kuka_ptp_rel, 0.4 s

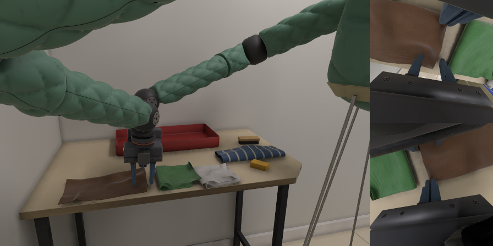R joints 69 1 -104 80 75 -64 -69, 651 284 43, -6 15 -99, 47 88 10, 2. L joints 53 62 -91 116 52 -67 34, 577 332 26, 9 2 -100, -47 -88 -6, 42. Torso joints 866. Base. Camera -55 697 417, 73 -62 -28, -65 -76 0

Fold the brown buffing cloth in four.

R: PTP_REL {A1 -0.01, A2 -0.06, A3 0.01, A4 -0.10, A5 0.03, A6 0.00, A7 -0.05}
R: GRIP(0.0)
L: PTP_REL {A1 -0.61, A2 -0.43, A3 -0.11, A4 -0.91, A5 -0.48, A6 0.66, A7 -0.10}
L: GRIP(42.6)
